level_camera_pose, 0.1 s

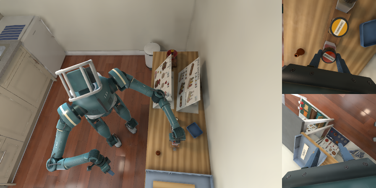R -330 1200 72, 28 90 -33, -60 44 67, 60. L 143 1260 279, 0 100 -1, 100 0 1, 45. Base. Camera 2192, -9 87 48, 100 10 0
R418800268528590467440544567060 L536815320500600499600500501045 B500500500

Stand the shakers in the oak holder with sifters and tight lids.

L536816320500600499599500483035
